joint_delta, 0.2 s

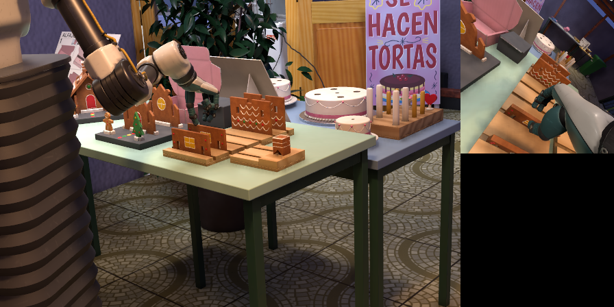R joints -20 33 116 5 -63 47, 361 -390 98, 4 2 -100, 89 -46 3, 27, tips 15 26 124, 24 67 126, 6 68 125, -9 40 66, -21 39 59. Torso joints 454. Base. Camera -1359 -1033 536, 91 30 -29, 29 -95 -7

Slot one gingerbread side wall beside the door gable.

R507467461481532478492t500504500i500494500m500496500r500500500l500500500 B500500500
